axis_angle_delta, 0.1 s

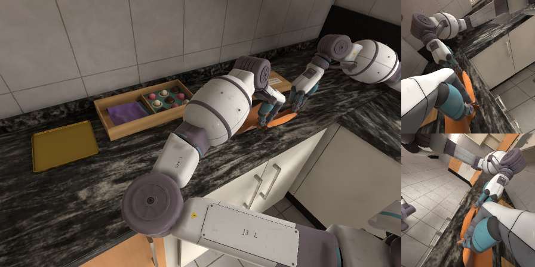R 628 -87 130, 0 0 -100, -10 100 0, 0, tips 21 46 154, 25 65 155, 9 55 79. L 615 82 128, 1 0 -100, -9 100 0, 0, tips 21 -45 154, 26 -64 155, 9 -56 79. Base. Camera 181 621 662, 61 -38 -70, -46 -88 7

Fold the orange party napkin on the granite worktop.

right position: 0.6 0.1 3.3; rotation: -0.60 0.54 -0.59 0.1; thumb: 0.3 2.3 -0.8; index: 0.3 -2.0 -0.8; middle: 0.0 0.0 0.0
left position: 0.6 0.1 3.3; rotation: 0.99 0.08 0.08 0.1; thumb: 0.2 -2.0 -0.7; index: 0.2 1.8 -0.7; middle: 0.0 0.0 0.0
base: 0.0 0.0 0.0
